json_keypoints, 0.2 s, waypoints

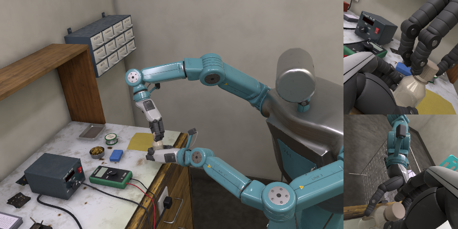R 640 -270 122, 0 0 -100, -1 100 0, 37, tips 15 21 124, 22 73 125, 4 73 125. L 642 -267 56, -9 -94 -34, -100 9 0, 35, tips 15 -20 124, 21 -69 125, 4 -70 125. Camera 962 690 772, -33 -81 -49, -90 42 -9
{"right": {"points": [639.2, -269.6, 242.1, 639.8, -298.6, 122.2, 639.3, -241.4, 122.0], "thumb": [15.1, 20.6, 124.0], "index": [21.7, 72.5, 124.9], "middle": [3.7, 73.2, 125.2]}, "left": {"points": [653.2, -154.6, 96.4, 615.2, -264.5, 55.9, 669.5, -269.6, 55.6], "thumb": [15.1, -19.9, 124.3], "index": [21.1, -69.2, 125.2], "middle": [4.2, -69.7, 124.9]}}

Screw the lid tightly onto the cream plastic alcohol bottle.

{"right": {"points": [638.5, -269.1, 240.5, 648.5, -296.2, 120.6, 629.1, -242.5, 120.4], "thumb": [15.1, 20.1, 124.0], "index": [21.7, 72.9, 124.9], "middle": [3.7, 73.3, 125.1]}, "left": {"points": [653.7, -154.6, 93.9, 623.1, -265.1, 53.2, 662.5, -268.8, 53.0], "thumb": [15.6, -51.4, 115.1], "index": [20.2, -48.7, 118.4], "middle": [3.9, -58.3, 121.8]}}
